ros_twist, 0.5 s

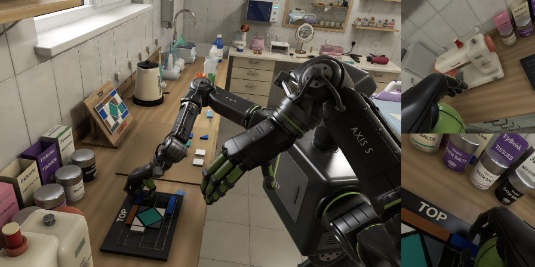R 486 -222 21, 3 8 -100, 92 -38 0, 6, tips 18 32 107, 19 60 108, 7 45 62, -10 43 56, -22 42 51. L 314 184 384, 0 0 -100, -100 0 0, 96, tips 15 12 123, 21 -106 124, 4 -106 125, -13 -107 122, -28 -104 102. Base. Camera 490 589 725, -21 -85 -48, -98 19 7

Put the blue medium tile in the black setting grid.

right_twist: {linear: {x: 0.000, y: -0.001, z: -0.001}, angular: {x: 0.00, y: 0.00, z: 0.00}}
right_gripper: {position: 0.010}
right_thumb: {thumb_x: -0.002, thumb_y: -0.026, thumb_z: 0.010}
right_index: {index_x: -0.004, index_y: 0.026, index_z: 0.010}
right_middle: {middle_x: 0.000, middle_y: 0.000, middle_z: 0.000}
right_ring: {ring_x: 0.000, ring_y: 0.000, ring_z: 0.000}
right_little: {little_x: 0.000, little_y: 0.000, little_z: 0.000}
left_twist: {linear: {x: 0.001, y: 0.000, z: 0.000}, angular: {x: 0.00, y: 0.00, z: 0.00}}
left_gripper: {position: 0.096}
left_thumb: {thumb_x: 0.000, thumb_y: 0.000, thumb_z: 0.000}
left_index: {index_x: 0.000, index_y: 0.000, index_z: 0.000}
left_middle: {middle_x: 0.000, middle_y: 0.000, middle_z: 0.000}
left_ring: {ring_x: 0.000, ring_y: 0.000, ring_z: 0.000}
left_little: {little_x: 0.000, little_y: 0.000, little_z: 0.000}
cmd_vel: {linear: {x: 0.000, y: 0.000}, angular: {z: 0.000}}
